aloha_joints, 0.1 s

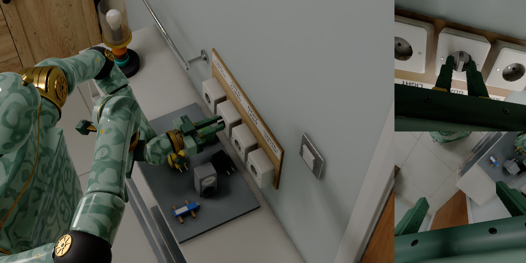R joints 131 5 -90 102 -85 104 -117, 282 48 1315, 0 0 -100, 0 100 0, 110. L joints 15 57 -64 100 -23 -99 154, 432 448 971, 83 55 0, -55 83 0, 22. Torso joints 451. Base. Camera 548 -656 2507, -9 57 -82, 99 13 -2
[0.258, 1.000, -1.114, 1.740, -0.403, -1.733, 2.688, 0.20, 2.283, 0.095, -1.569, 1.780, -1.478, 1.814, -2.049, 1.00, 0.451, 0.000, 0.000, 0.000]

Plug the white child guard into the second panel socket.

[0.255, 1.000, -1.114, 1.741, -0.403, -1.735, 2.689, 0.23, 2.283, 0.095, -1.570, 1.779, -1.478, 1.815, -2.050, 1.00, 0.451, 0.000, 0.000, 0.000]
